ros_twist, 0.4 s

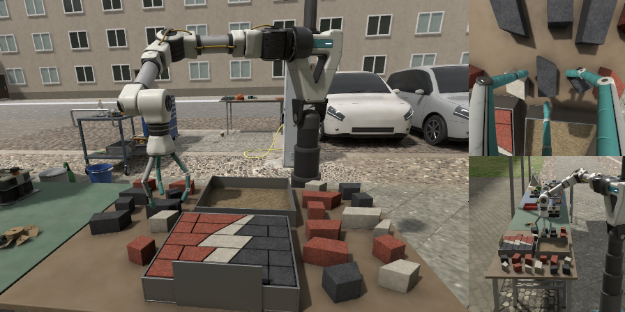R 269 -666 60, 0 0 -100, -69 72 0, 91, tips 0 -52 200, 45 26 199, -45 26 199. Base. Camera 1026 -657 404, -92 26 -28, 28 96 -2

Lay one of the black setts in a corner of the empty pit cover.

twist: {linear: {x: 0.000, y: 0.001, z: -0.026}, angular: {x: 0.00, y: 0.00, z: 0.00}}
gripper: {position: 0.076}
thumb: {thumb_x: 0.000, thumb_y: 0.013, thumb_z: 0.000}
index: {index_x: -0.011, index_y: -0.004, index_z: 0.000}
middle: {middle_x: 0.011, middle_y: -0.004, middle_z: 0.000}
cmd_vel: {linear: {x: 0.000, y: 0.000}, angular: {z: 0.000}}
